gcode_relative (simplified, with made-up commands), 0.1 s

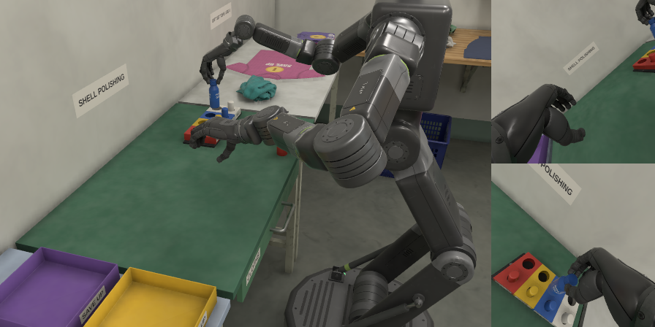R 618 -264 969, 5 1 -100, 99 14 5, 19, tips 15 30 124, 21 63 126, 4 64 125, -12 58 122, -27 59 109. L 425 256 981, 47 -12 -87, -85 22 -49, 51, tips 15 -14 124, 21 -80 126, 4 -79 126, -12 -80 121, -28 -82 109. Base. Camera 11 1246 1553, 27 -83 -50, -95 -30 -1

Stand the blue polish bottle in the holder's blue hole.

T1 G91 G1 X7.5 Y-7.3 Z-5.1 A0.0 B0.0 C0.0 S4.0
T2 G91 G1 X0.0 Y0.0 Z0.0 A0.0 B0.0 C0.0 S50.8
